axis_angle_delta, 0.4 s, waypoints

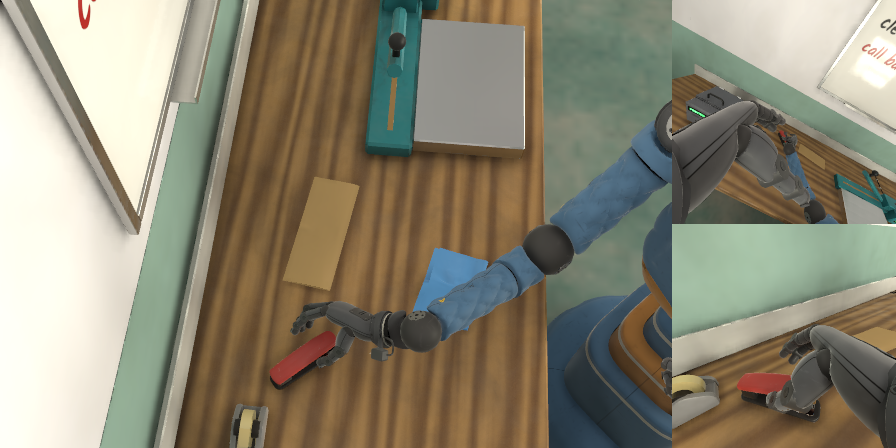R 745 -441 71, 71 -15 -69, -8 -99 14, 58, tips 17 11 124, 27 86 125, 6 86 125, -16 86 121. L 456 19 550, -25 -83 -49, -97 23 9, 96, tips 17 13 122, 29 -106 124, 6 -107 125, -18 -107 121. Camera 1002 -21 1515, -28 -36 -89, -78 63 -2

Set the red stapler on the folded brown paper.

right position: 2.2 -0.1 -2.3; rotation: -0.55 0.80 -0.25 0.1; gripper: 6.0; thumb: 0.0 -0.3 0.0; index: 0.0 -0.1 0.0; middle: 0.0 -0.1 0.0; ring: 0.0 -0.1 0.0
left position: 0.0 0.0 0.0
